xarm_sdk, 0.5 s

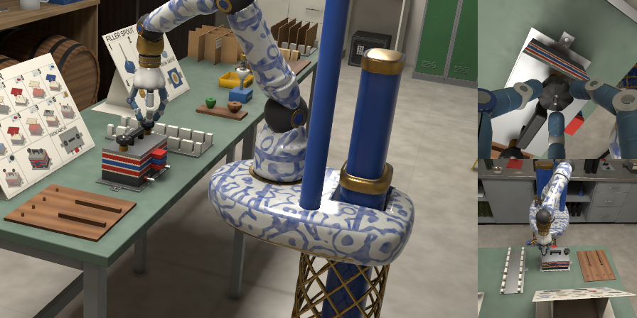R 451 -18 995, -1 0 -100, -100 0 1, 33, tips 0 -25 146, 20 11 146, -23 12 147. Base. Camera -324 1637 1635, 27 -89 -38, -94 -32 8
arm.set_servo_cartesian([451.2, -17.5, 995.2, 179.4, -0.1, -90.2])
arm.set_gripper_position(198)
arm.move_thumb(0.0, -24.9, 146.0)
arm.move_index(19.5, 11.2, 145.8)
arm.move_middle(-23.2, 12.2, 146.5)
base.move(0.0, 0.0, 0.0)

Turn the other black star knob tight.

arm.set_servo_cartesian([451.3, -17.0, 996.9, 179.5, 0.8, -28.8])
arm.set_gripper_position(239)
arm.move_thumb(0.0, -26.9, 146.0)
arm.move_index(24.5, 13.8, 146.9)
arm.move_middle(-24.7, 14.0, 146.6)
base.move(0.1, 0.0, 0.0)
